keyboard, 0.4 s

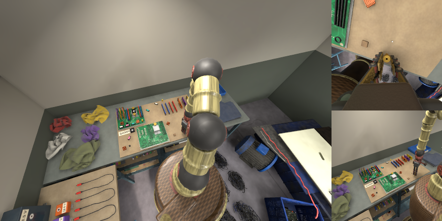R 170 975 491, 0 100 0, 75 0 67, 22. Base. Camera 1044, 0 81 59, 100 0 0

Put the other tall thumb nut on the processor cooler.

> a22 r31 s2 q13 x22
